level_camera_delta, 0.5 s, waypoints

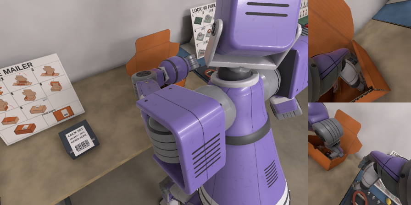R 331 543 742, -26 95 16, -71 -29 64, 51, tips 15 14 124, 21 80 125, 3 80 125, -13 80 122. L 115 682 733, -13 99 -8, 57 1 -82, 83, tips 15 3 125, 21 -96 125, 4 -95 126, -13 -90 122. Base. Camera 1520, 3 77 64, 100 -3 0

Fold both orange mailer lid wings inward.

R500500500500500500499t500499500i500500500m500500500r500500500 L500500500500500500512t500506500i500494500m500492500r500487500
